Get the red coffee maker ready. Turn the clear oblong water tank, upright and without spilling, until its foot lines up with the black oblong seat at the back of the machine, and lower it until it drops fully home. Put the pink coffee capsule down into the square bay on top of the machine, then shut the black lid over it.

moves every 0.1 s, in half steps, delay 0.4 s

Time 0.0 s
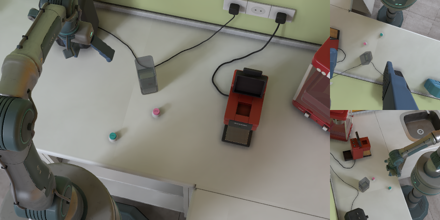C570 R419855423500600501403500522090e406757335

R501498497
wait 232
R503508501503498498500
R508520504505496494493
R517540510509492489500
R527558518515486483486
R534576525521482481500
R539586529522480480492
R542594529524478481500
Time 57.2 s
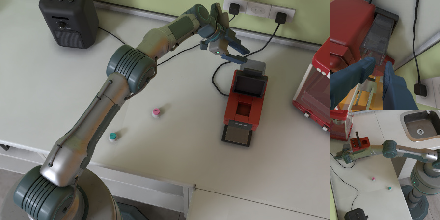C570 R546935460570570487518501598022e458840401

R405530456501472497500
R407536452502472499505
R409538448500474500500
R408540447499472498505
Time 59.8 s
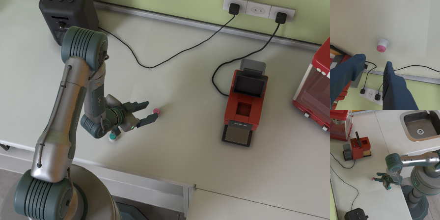C570 R462965424560563549437500578043e428832413

hold
hold
hold
hold
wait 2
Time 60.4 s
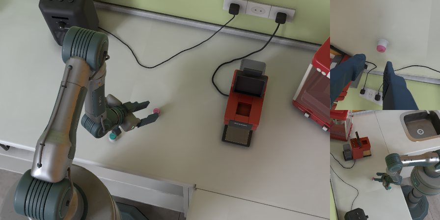C570 R462965424560563549437500578043e428832413

hold
hold
hold
hold
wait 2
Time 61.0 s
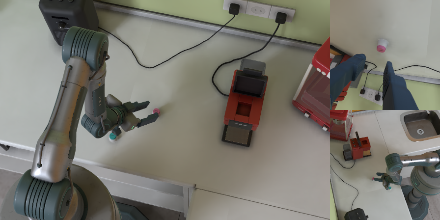C570 R462965424560563549437500578043e428832413

hold
hold
hold
hold
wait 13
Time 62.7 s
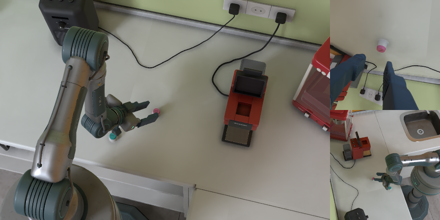C570 R462965424560563549437500578043e428832413

hold
hold
hold
hold
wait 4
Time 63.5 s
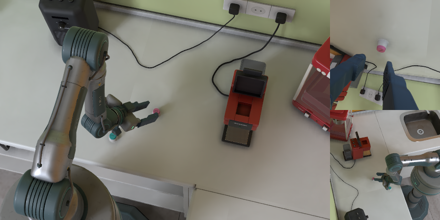C570 R462965424560563549437500578043e428832413

hold
hold
hold
hold
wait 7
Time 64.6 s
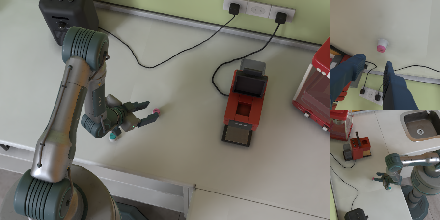C570 R462965424560563549437500578043e428832413

hold
hold
hold
hold
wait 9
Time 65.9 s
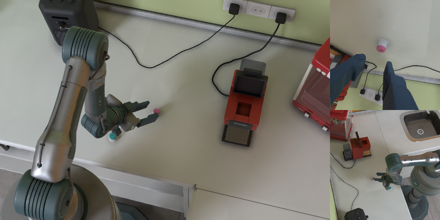C570 R462965424560563549437500578043e428832413

hold
hold
hold
hold
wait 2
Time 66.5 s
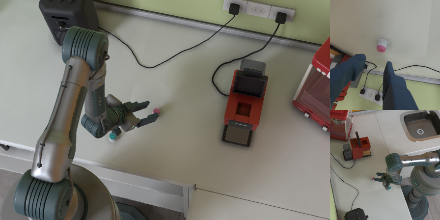C570 R462965424560563549437500578043e428832413

hold
hold
hold
hold
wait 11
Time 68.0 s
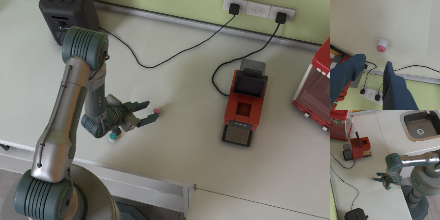C570 R462965424560563549437500578043e428832413

R503504501
R508514504
R514526510501500497500
R519534514
R521538513
R521536510
R515528504
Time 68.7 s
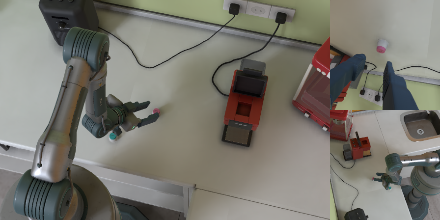C570 R463967425560563549437500578043e429833413

R509518499
R505508497
R502502496500498500500
hold
